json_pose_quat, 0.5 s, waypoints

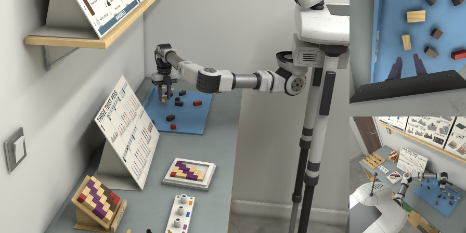R 793 -112 918, -1 1 -100, -84 -54 0, 31. Base. Camera 394 1886 1780, 16 -89 -43, -98 -18 1
{"arm": {"position": [0.793, -0.112, 0.918], "rotation": [0.005, -0.878, 0.479, 0.007], "gripper": 0.031}, "base": [0.000, 0.000, 0.000]}

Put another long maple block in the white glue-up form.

{"arm": {"position": [0.800, -0.129, 0.918], "rotation": [0.002, -0.858, 0.514, 0.004]}}
